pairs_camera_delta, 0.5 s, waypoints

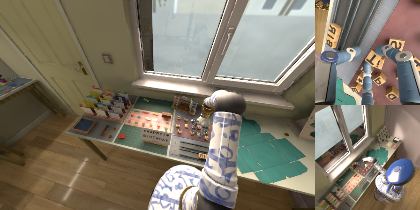R 309 219 778, -12 93 35, 25 -32 91, 32, tips 0 -23 146, 22 12 147, -21 12 146. Base. Head 13 45. Camera 1535, 0 -70 -71

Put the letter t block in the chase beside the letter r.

position x=-24 y=+65 z=-65 rotation rx=-0.6 ry=-45.1 rz=-46.8 grip=-15 thumb thumb_x=+0 thumb_y=+0 thumb_z=+0 index index_x=-5 index_y=-1 index_z=-2 middle middle_x=+5 middle_y=+0 middle_z=-1 | base forward=+0 left=+0 turn_left=+0.0
